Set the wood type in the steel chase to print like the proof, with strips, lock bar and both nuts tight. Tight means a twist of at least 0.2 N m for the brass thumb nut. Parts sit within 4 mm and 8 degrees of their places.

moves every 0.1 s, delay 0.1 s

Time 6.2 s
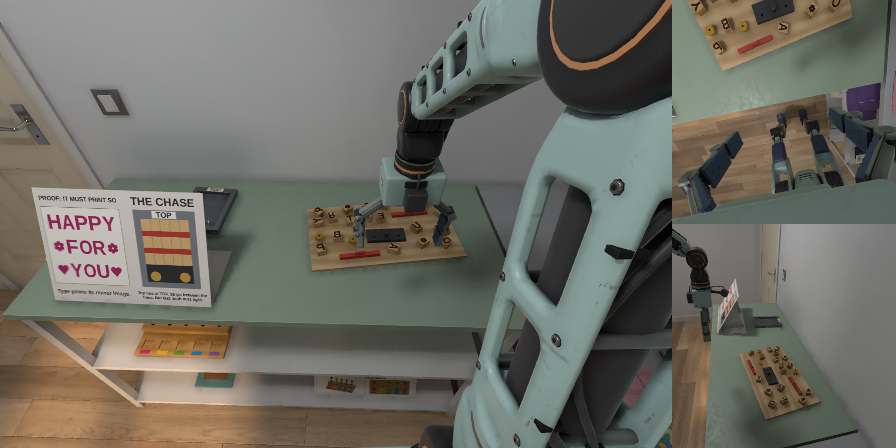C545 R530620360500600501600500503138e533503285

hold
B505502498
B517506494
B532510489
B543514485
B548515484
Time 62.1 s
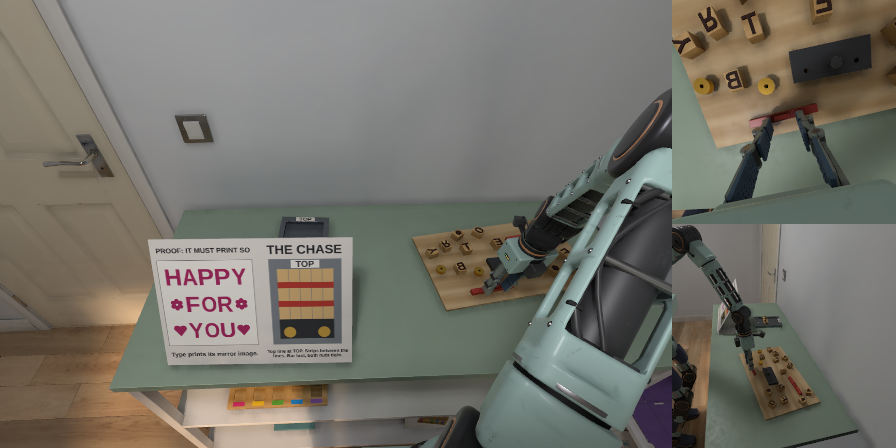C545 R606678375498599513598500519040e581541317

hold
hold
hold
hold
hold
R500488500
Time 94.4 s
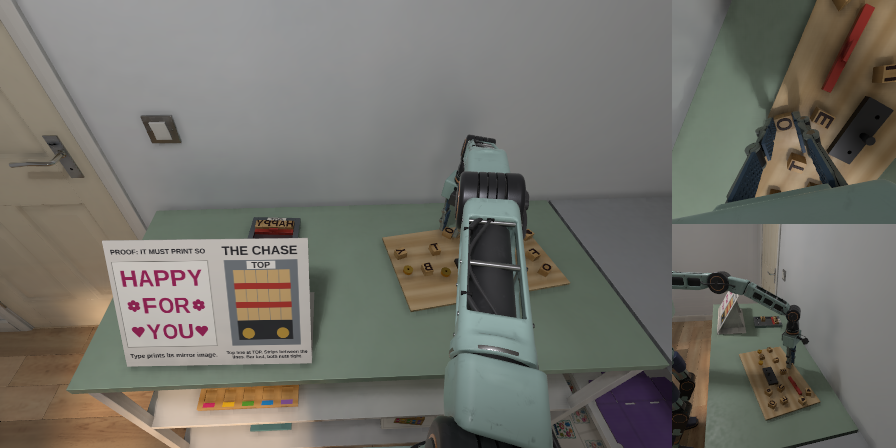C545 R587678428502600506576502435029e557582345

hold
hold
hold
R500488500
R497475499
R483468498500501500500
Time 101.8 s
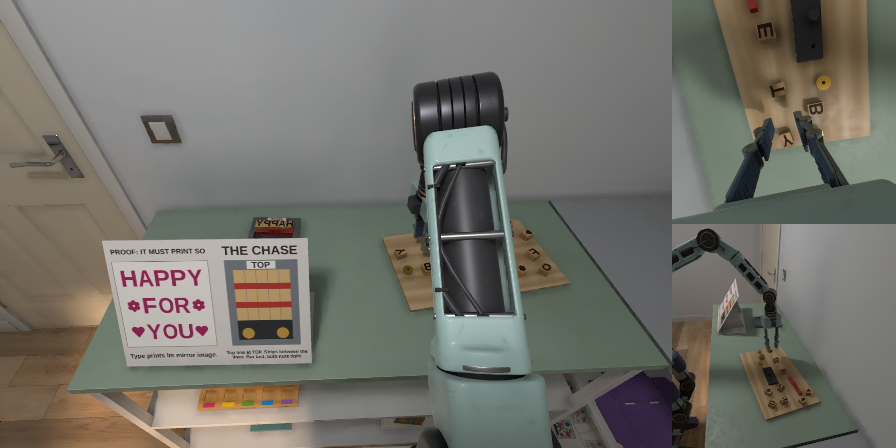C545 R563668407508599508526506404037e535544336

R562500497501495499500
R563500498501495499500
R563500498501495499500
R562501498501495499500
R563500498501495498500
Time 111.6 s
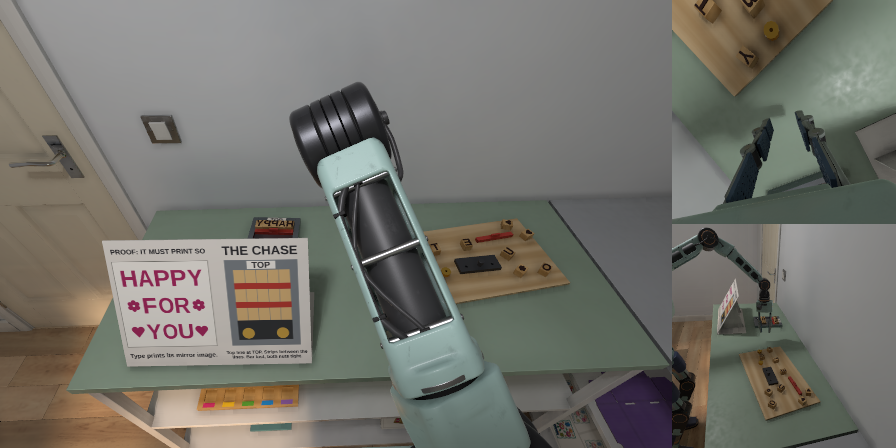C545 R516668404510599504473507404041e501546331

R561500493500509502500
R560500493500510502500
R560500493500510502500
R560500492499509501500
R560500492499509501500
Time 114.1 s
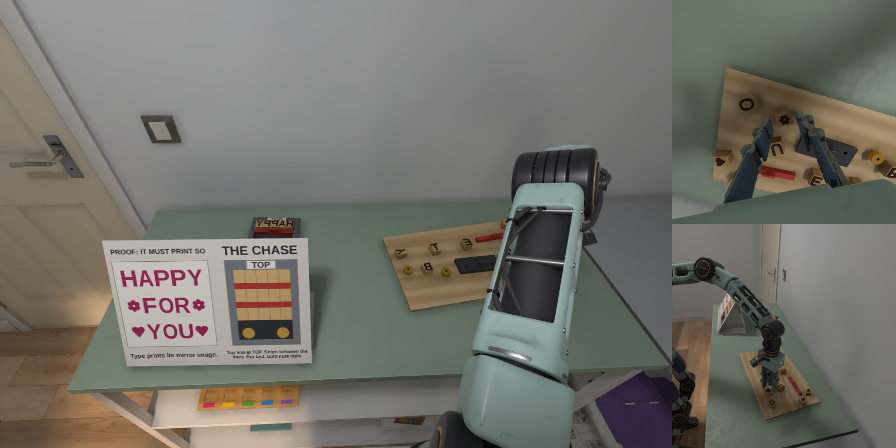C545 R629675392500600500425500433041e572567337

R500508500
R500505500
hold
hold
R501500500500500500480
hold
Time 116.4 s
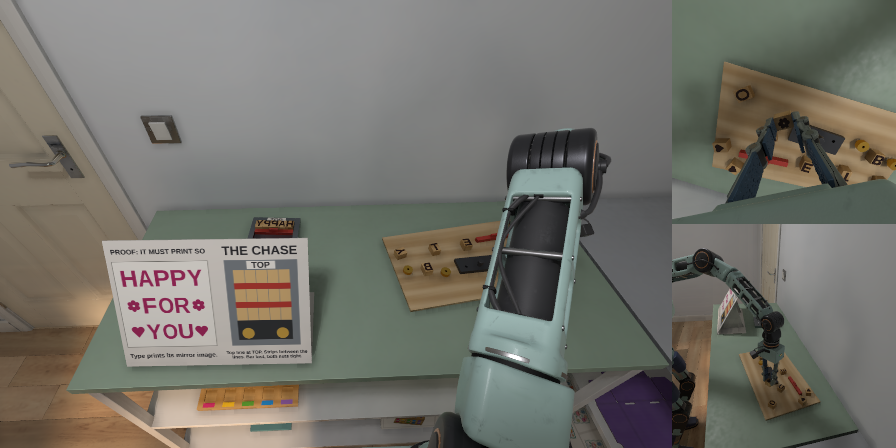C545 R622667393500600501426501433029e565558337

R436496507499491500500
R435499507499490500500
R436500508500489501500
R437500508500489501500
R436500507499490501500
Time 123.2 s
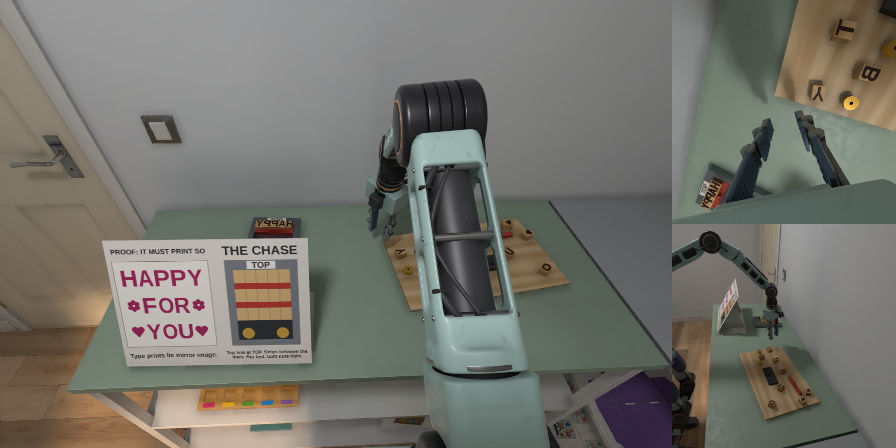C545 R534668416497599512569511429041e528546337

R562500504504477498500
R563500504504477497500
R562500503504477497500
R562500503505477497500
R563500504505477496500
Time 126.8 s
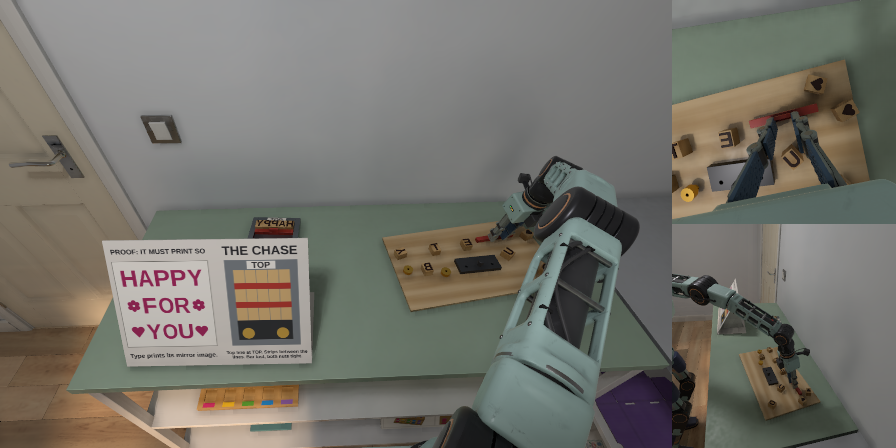C545 R623679421494597525598500520027e586582331

hold
R500487500
R498475500
R489466501
R475466503
R458474507499501500500
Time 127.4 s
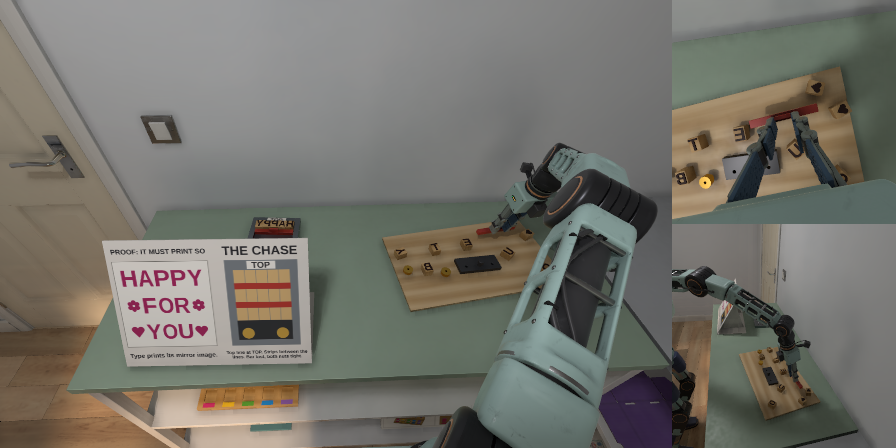C545 R620668421495596526598500520027e585574330

R446486509
R439495510499502500500
R438498509500502500500
R438499507500502500500
R439500506500503500500
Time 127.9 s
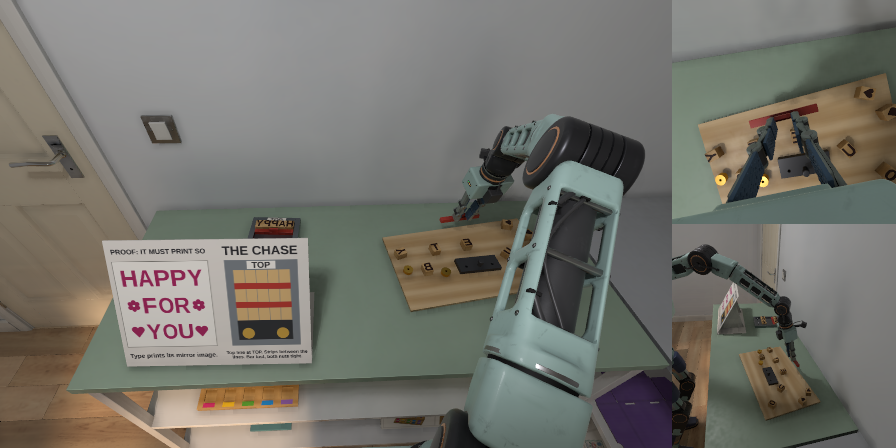C545 R590662426496597526599500517027e572556333

R439500506500503500500
R437500505500502500500
R438499504499502500500
R438500503499503500500
R438500503500503500500
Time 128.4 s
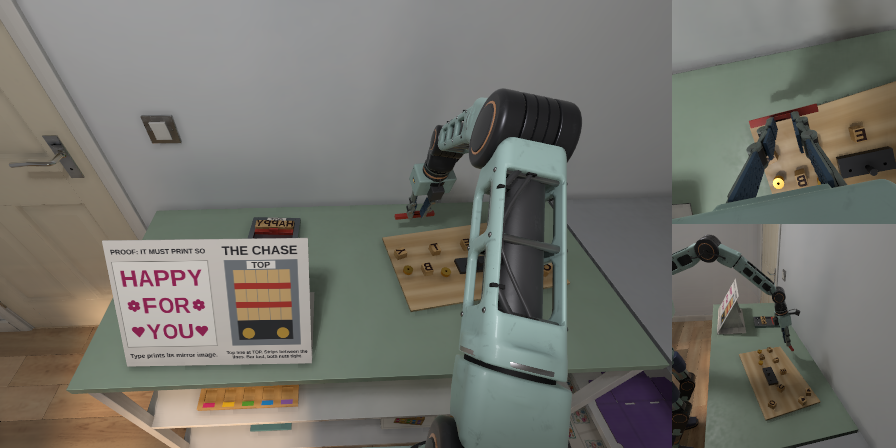C545 R560662429497597526599500513027e553549336

R438500502500502500500
R437500500500502500500
R438500500500503500500
R439500499500503500500
R439500497500502500500
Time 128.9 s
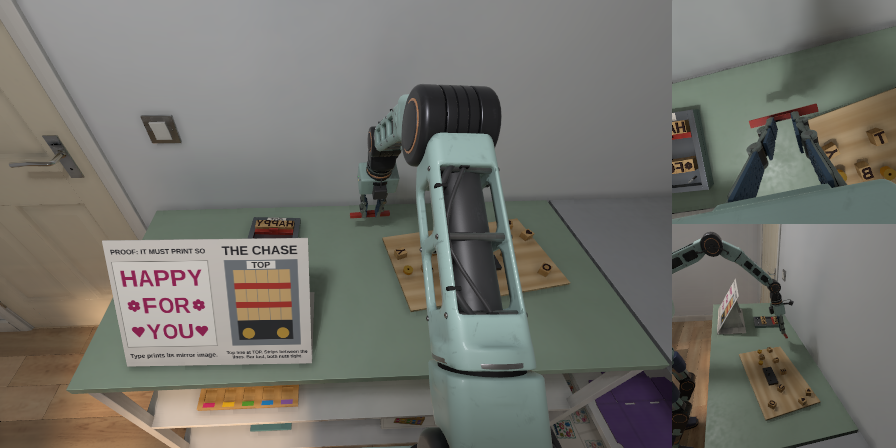C545 R526662429498597525600500508027e532547338

R438500495500502500500
R438500494501503500500
R439500490501503500500
R440500486500502500500
R441499480500502500500
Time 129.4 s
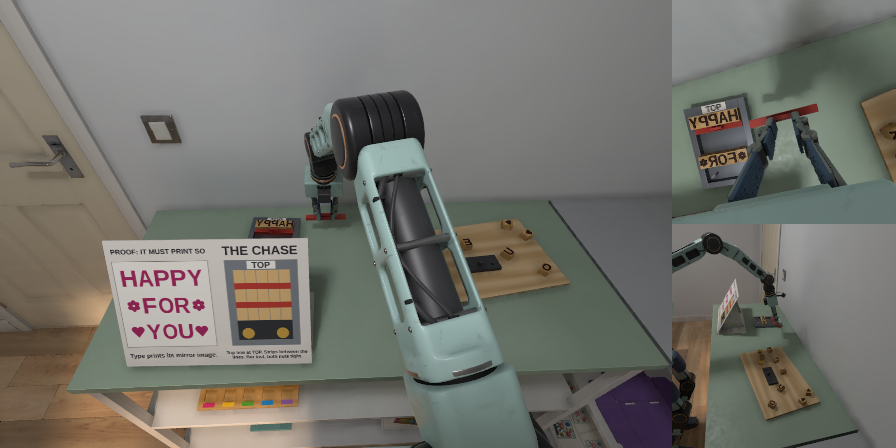C545 R489662425500597526600500502027e511548336

R444500475500503500500
R447501467500503500500
R452503463500502500500
R456507466500501500500
R462513472
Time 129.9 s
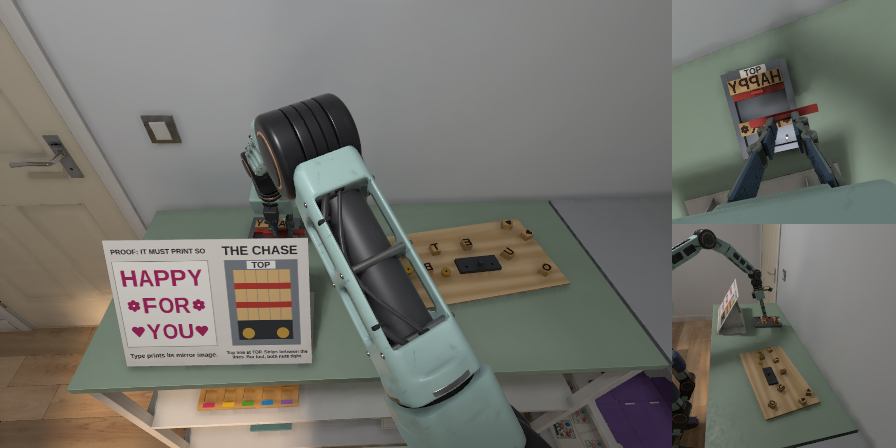C545 R460663409501597526600500498027e492546327

R473520481
R486522491
R495514498
hold
hold
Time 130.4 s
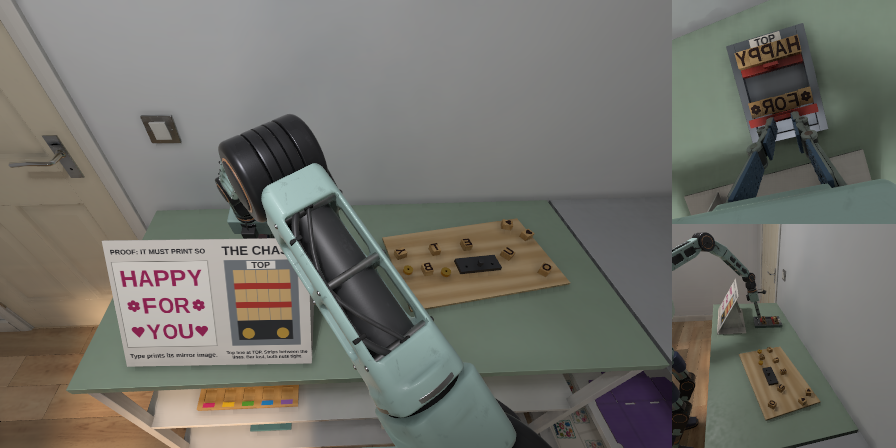C545 R450672402501597526600500498027e483551323

hold
R500502498500501500500
R500504497500502500500
R500506497
R500506499
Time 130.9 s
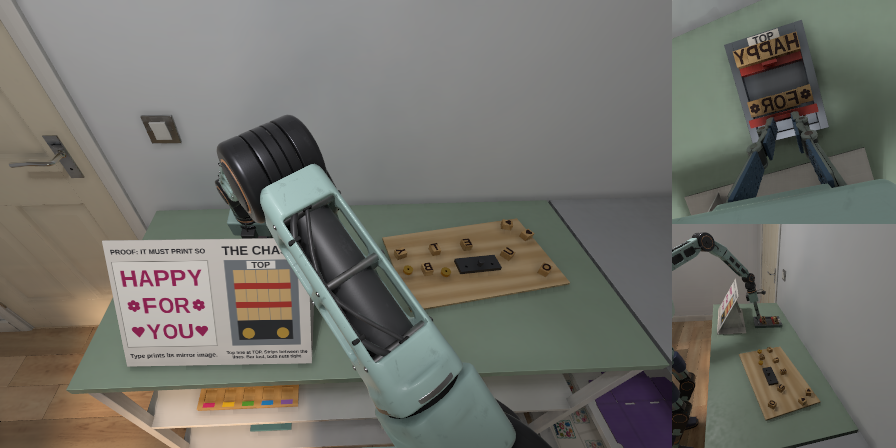C545 R450672402501597526600500496027e483551323

R500506500
R500506500
R500507500
R500507500
R500507500
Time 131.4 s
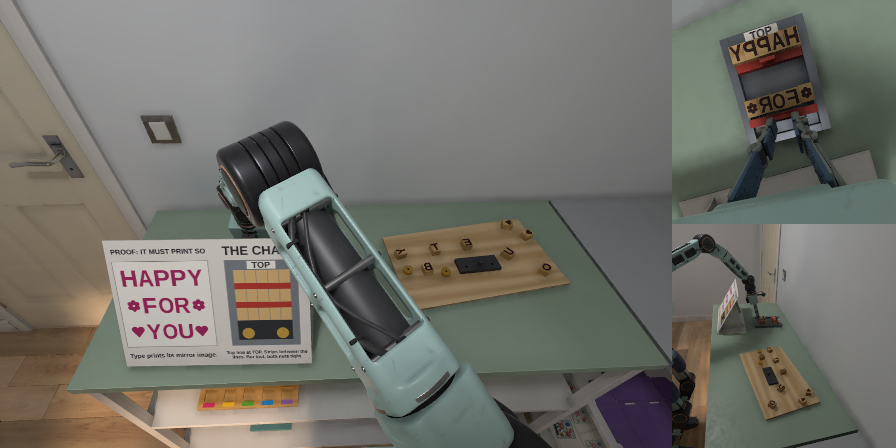C545 R450676402501597526600500496027e482553324

R500507500
R500505504
R500503507
R500502509
R500500510
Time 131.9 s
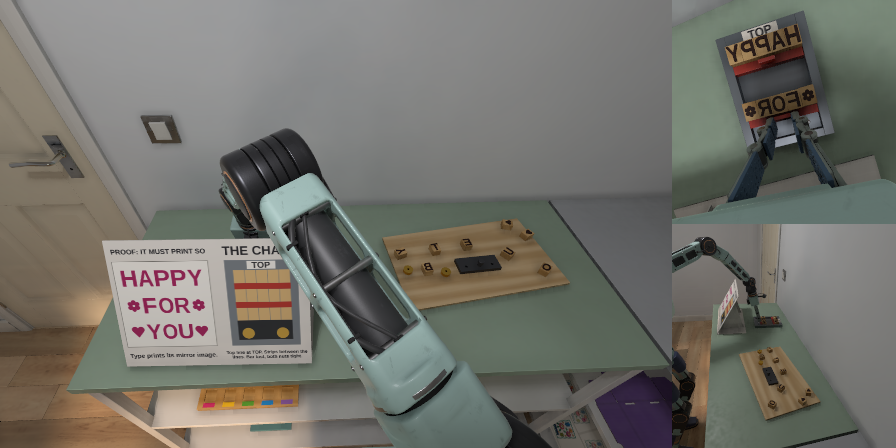C545 R450679404501597526600500496027e482556325

R500500511
R500500513
R500500514
R500500514
R500501512
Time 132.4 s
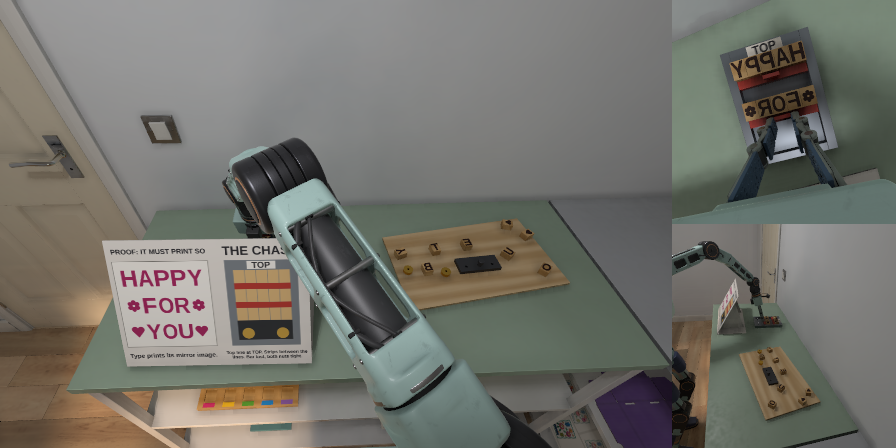C545 R450679410501597525600500496027e483561328

R500500510501500501500
R500500509
R500500508
R500500506
R500500504
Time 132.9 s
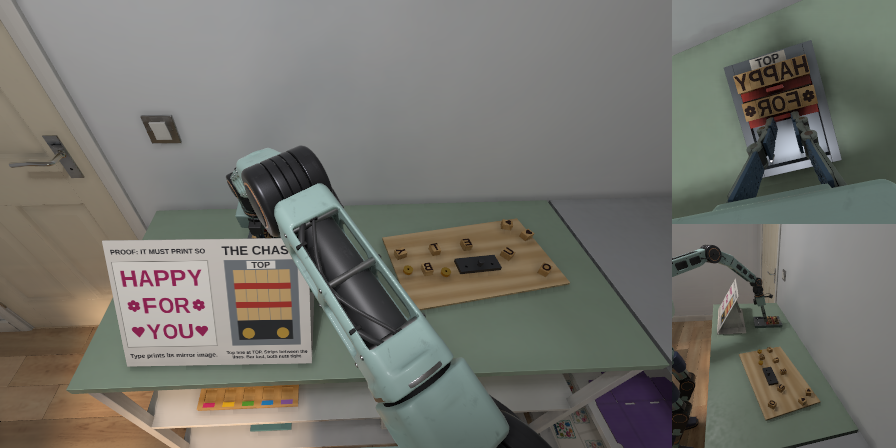C545 R450679415501597526600500496027e484565331

hold
hold
R499500500500500499515
R499500500500500499508
R500500500500500500500
hold
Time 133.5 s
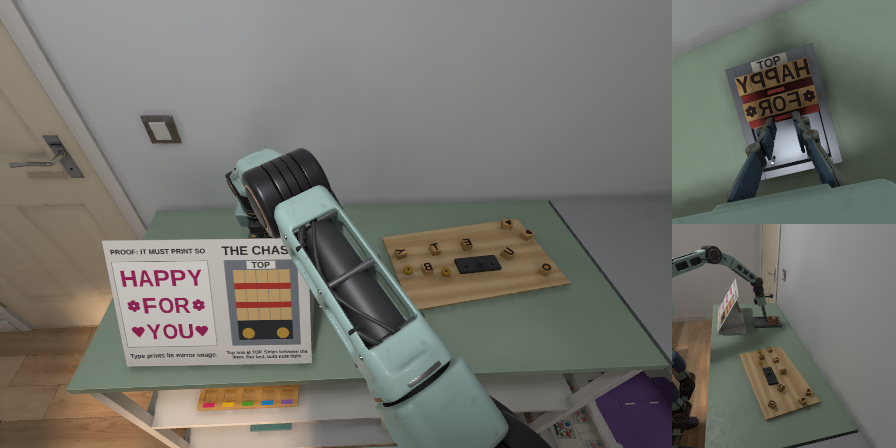C545 R450679416501597526600500496035e484566331

hold
hold
R499495500
R500489500
R500481500
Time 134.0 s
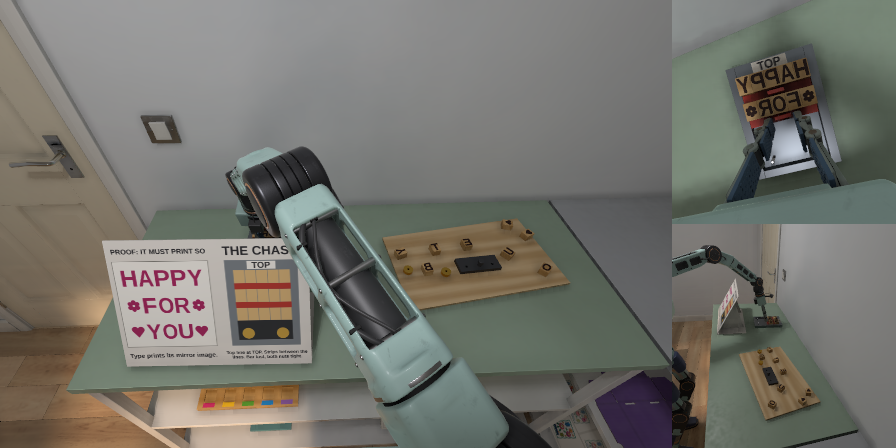C545 R450677416501597526600500496035e485565331

R500477500
R500479500
R500485500
R500493500
hold
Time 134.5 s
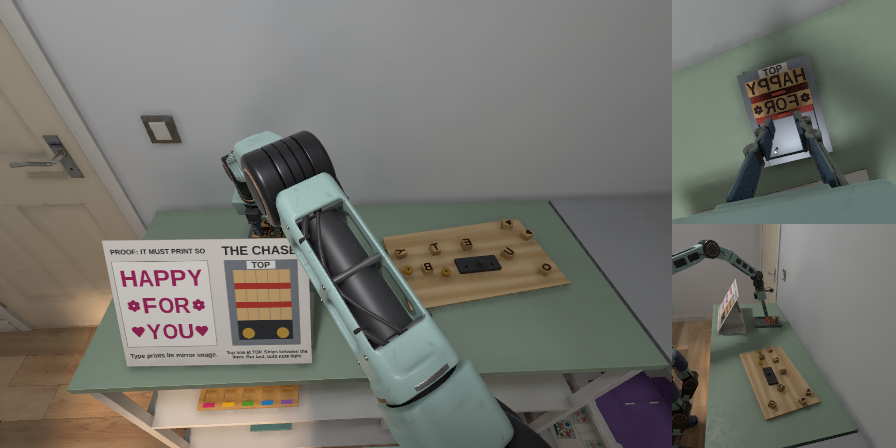C545 R450668416501597526600500496035e486559329

hold
R500500500
hold
B500498500
B499494500
B499489500
B499484500
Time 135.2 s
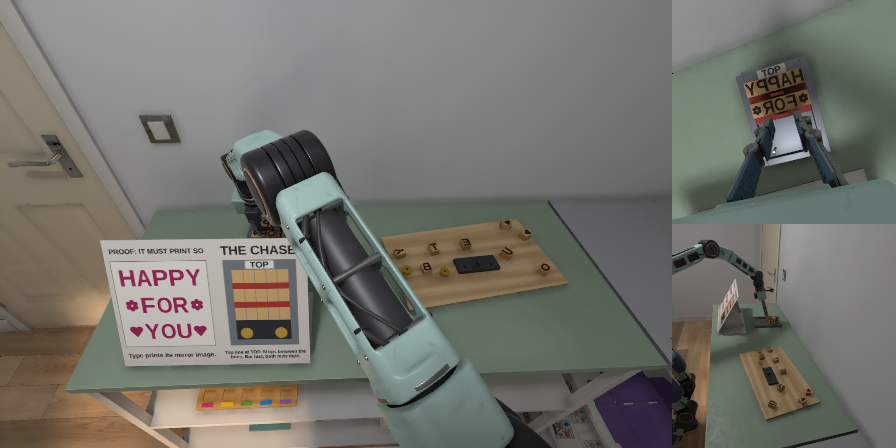C545 R450668416501597526600500496035e485558329

B499480500
B498477500
B498474500
B497470500
B497467500
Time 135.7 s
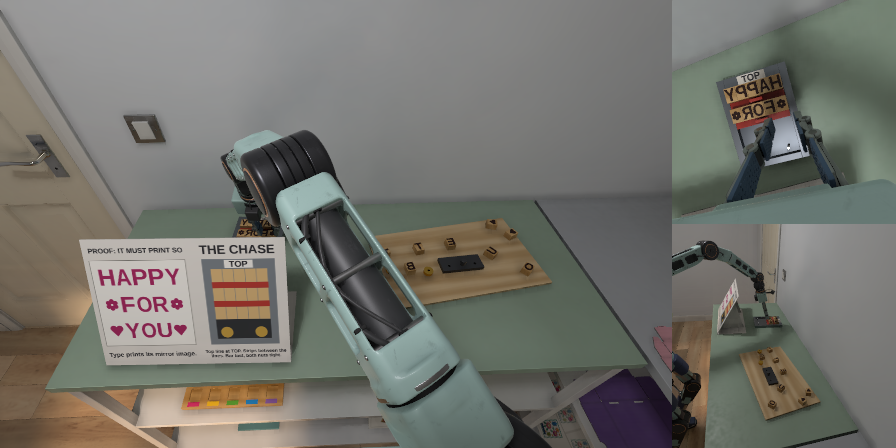C545 R450668416501597526600500496035e484558329

B497464500
B497463500
B497463500
B497462500
B497463500
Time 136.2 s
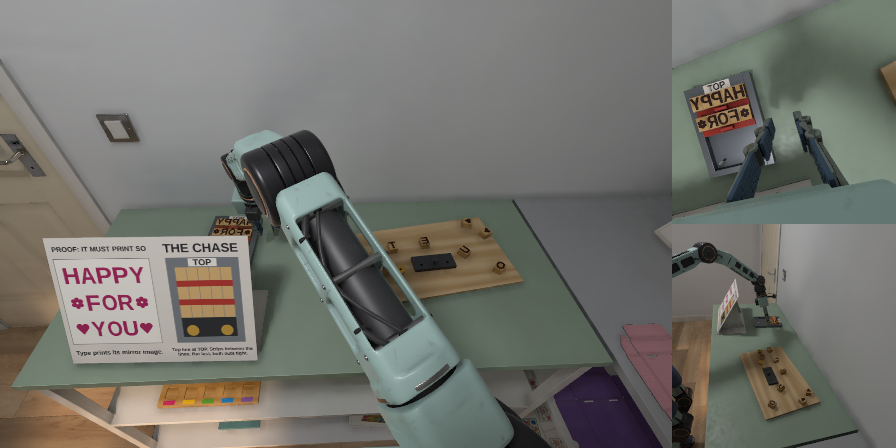C545 R450667416501597526600500496035e484558329

B497463500
B497464500
B497465500
B497468500
B498471500
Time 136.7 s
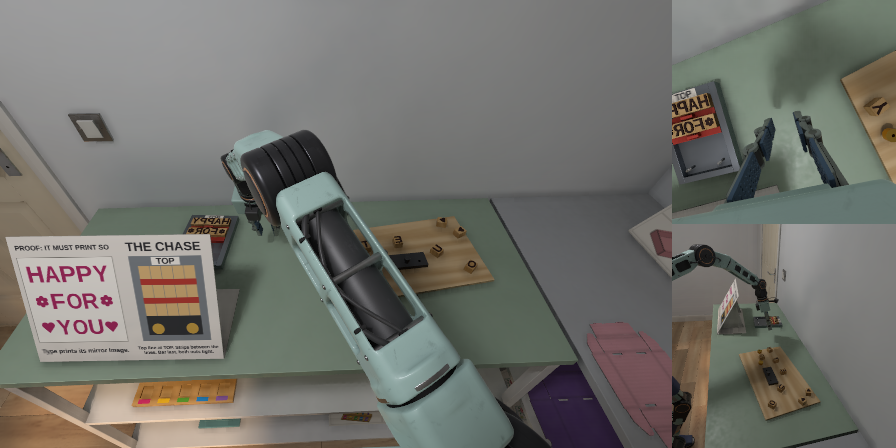C545 R450668416501597526600500496035e484558329

B498474500
B498477500
B498481500
B499486500
B500490500
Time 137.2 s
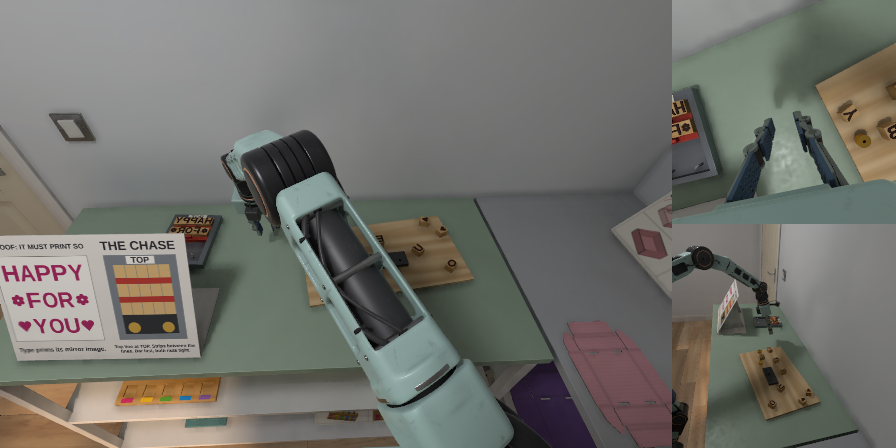C545 R450667416501597526600500496035e485558329

B500494500
hold
hold
hold
hold
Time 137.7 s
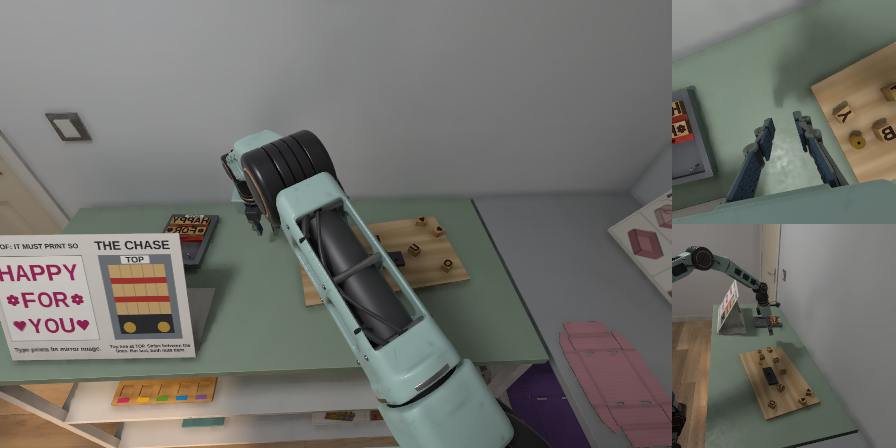C545 R450668416501597526600500496035e486558329

hold
R512500501
R526500502500499500500
R542500504499498500500
R551499505498496499504
R558500505497494498500
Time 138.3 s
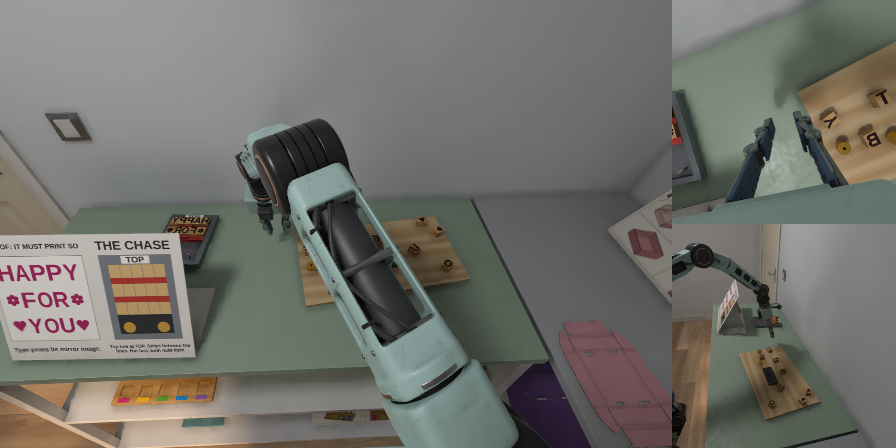C545 R460668417501597526600500497035e491554331

R562500505496492498506
R563500505496491498500
R564500506496491498500
R564500505496492498500
R563500506496492499500
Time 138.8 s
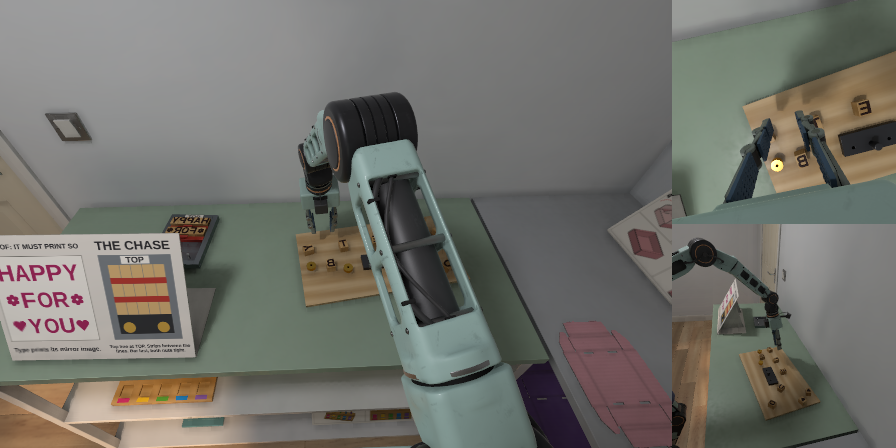C545 R493668420501598520599496512041e511549336

R562500505495491499500
R563500505496491498500
R563500506496491499500
R564501506496491499500
R563501506496492499500
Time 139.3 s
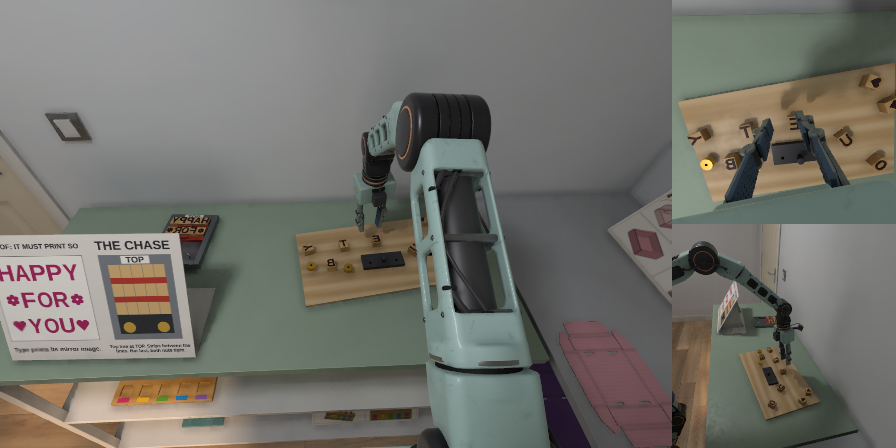C545 R528667423501599513596495529041e533551340

R563501506496492499500
R562502506497491499500
R563503506497491499500
R559503505497494499500
R552504505498496499500
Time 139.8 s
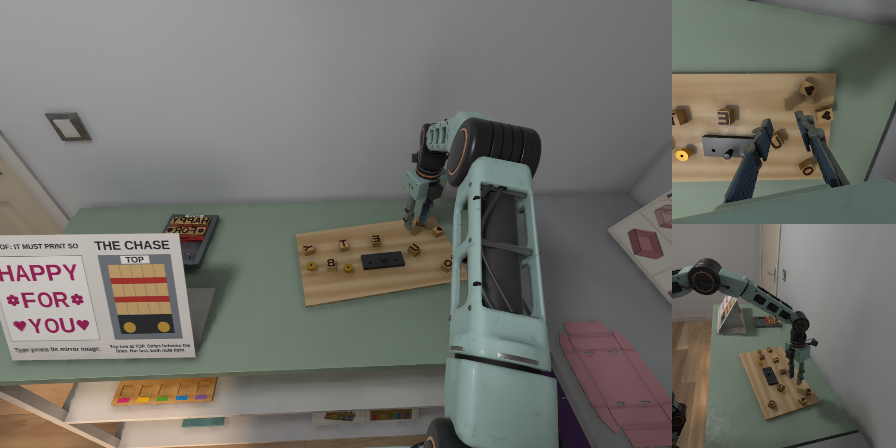C545 R562668426501600506590497544041e551562342

R538508504
R524512502500499500500
R511509501
hold
hold
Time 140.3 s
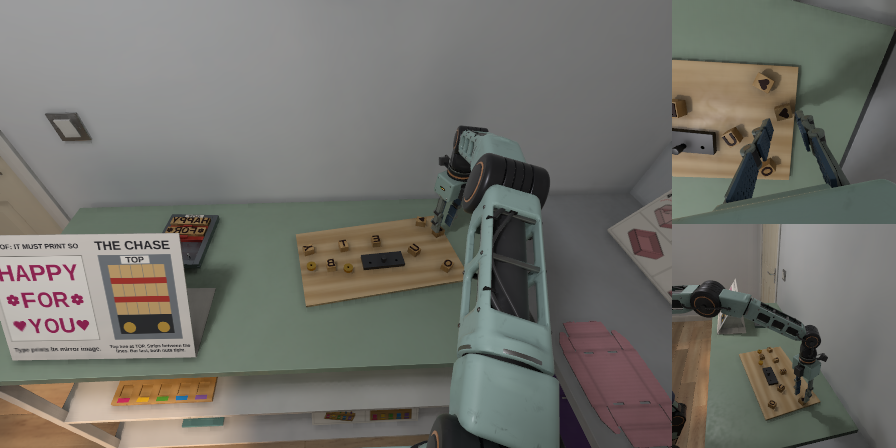C545 R580672427501600504588498548041e560575343

hold
R499506502501501499500
R498511503
R498513502501501500500
R500511501
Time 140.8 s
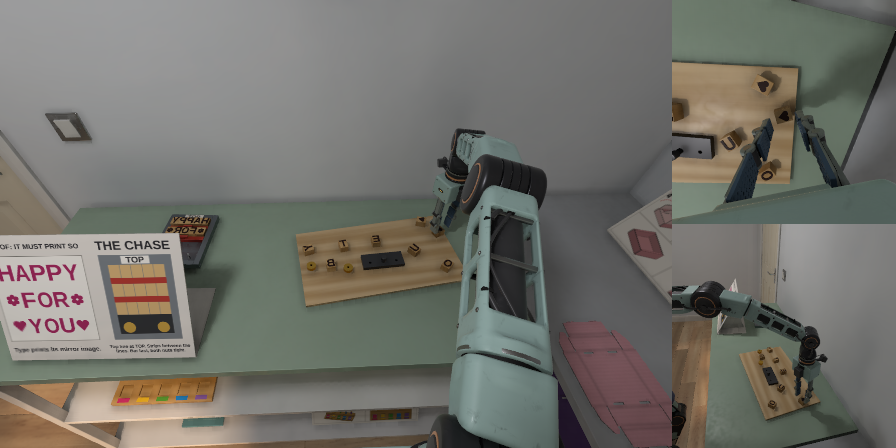C545 R580675428502600505588496547041e559576344

R501508500
R500505501
R500502501500500500500
hold
hold
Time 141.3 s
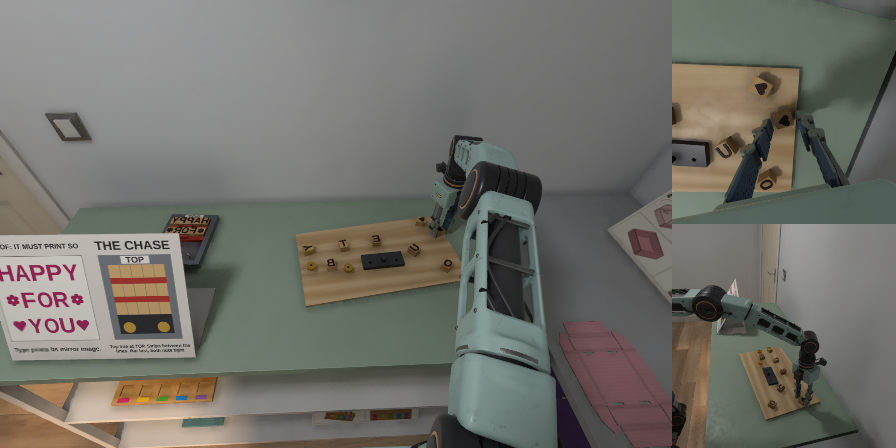C545 R580678428501600505588496547041e559579344

R500500500500500500481
hold
hold
hold
hold
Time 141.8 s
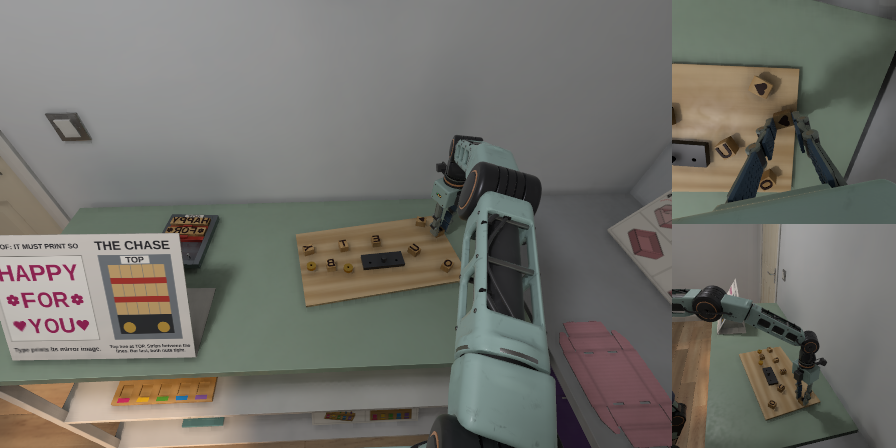C545 R580678428501600505588496547029e559579344

hold
hold
hold
R500493500
R500485500
R500475500
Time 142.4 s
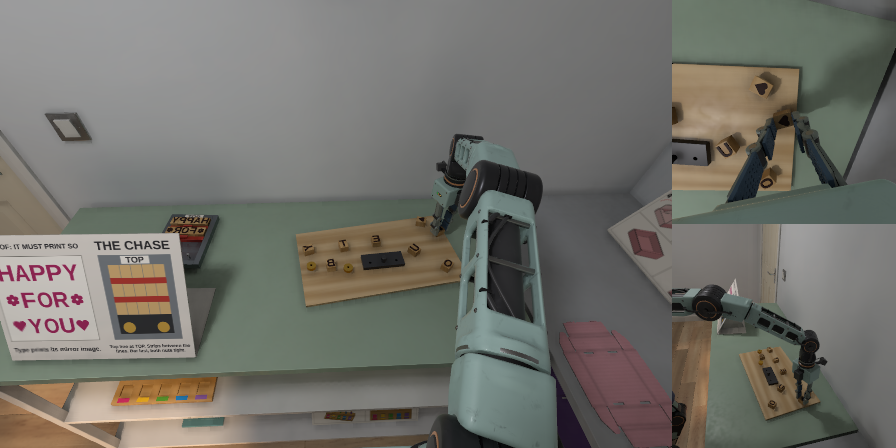C545 R580676428501600505588496547029e559578344

R500471499
R500473500
R500481500
R500491500
R500497500
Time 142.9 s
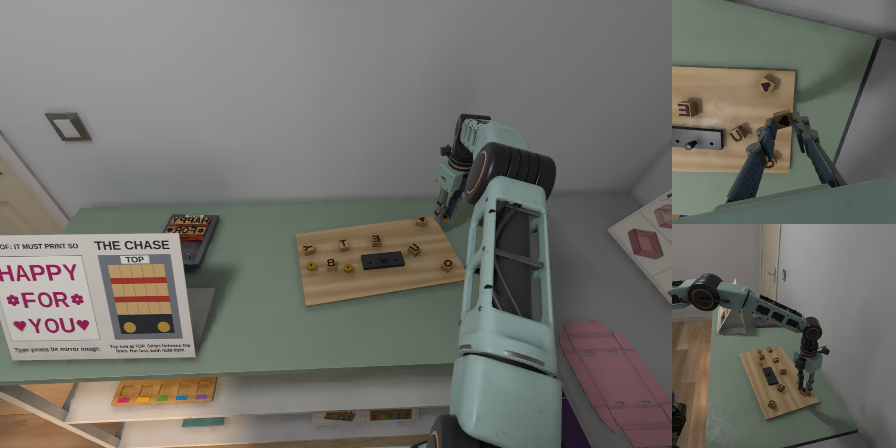C545 R580664428501600505588496547029e559570343

hold
hold
B500501500
B500504500
B501508500
B501512500
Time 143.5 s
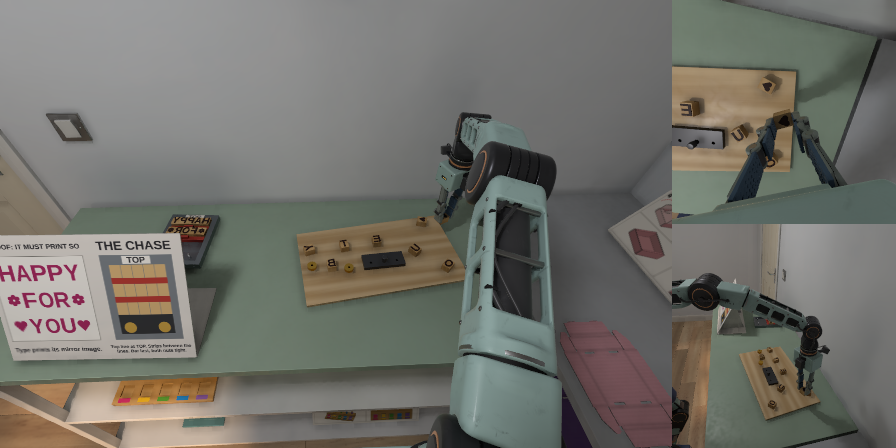C545 R580664428501600505588497547029e559570343

B501516500
B501520500
B501523500
B502526500
B502529500
